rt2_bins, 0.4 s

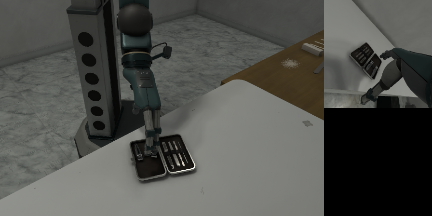R 207 -673 45, -13 -11 -99, 39 -92 5, 96, tips 16 -24 117, 21 116 119, 4 121 117. Camera 275 -1113 451, -5 79 -61, 100 8 3

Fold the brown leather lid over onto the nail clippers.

0 152 119 129 130 152 164 0 128 128 128 128 128 128 128 128 128
